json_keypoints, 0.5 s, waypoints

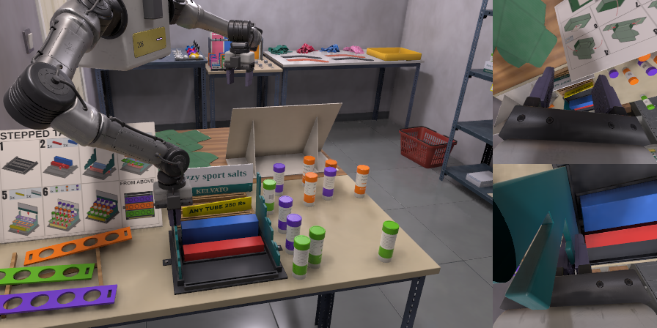R 322 -368 105, 1 -1 -100, 88 48 0, 6. L 328 187 348, 0 0 -100, 99 -13 0, 60. Base. Camera 752 -1194 695, -25 87 -42, 96 28 2
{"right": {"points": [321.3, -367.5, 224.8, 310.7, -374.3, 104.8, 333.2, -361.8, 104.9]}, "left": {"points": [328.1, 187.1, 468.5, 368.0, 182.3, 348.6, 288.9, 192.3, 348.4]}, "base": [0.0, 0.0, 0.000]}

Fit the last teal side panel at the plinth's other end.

{"right": {"points": [321.5, -368.3, 219.7, 313.3, -372.9, 99.7, 330.8, -363.3, 99.8]}, "left": {"points": [328.0, 187.0, 468.5, 367.9, 182.1, 348.6, 288.8, 192.1, 348.4]}, "base": [0.0, -0.1, 0.000]}
